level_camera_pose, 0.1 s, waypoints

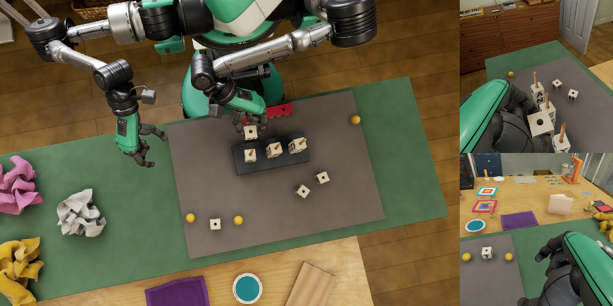R -188 815 119, 46 86 -20, -40 0 -92, 38, tips 15 10 125, 15 83 125, 6 44 74, -10 41 66, -21 40 59. L 58 825 172, 7 86 -51, -99 0 -13, 16, tips 15 -23 124, 16 -64 125, 6 -45 62, -10 -43 56, -22 -42 51. Base. Camera 1865, 0 99 14, 100 0 0
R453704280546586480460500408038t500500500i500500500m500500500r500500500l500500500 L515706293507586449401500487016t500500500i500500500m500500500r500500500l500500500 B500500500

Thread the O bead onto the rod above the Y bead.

R453704280546586480460500408039i500499500m500500498l500500499 L515707290506586449401500487002t501488498i502512496m500500501
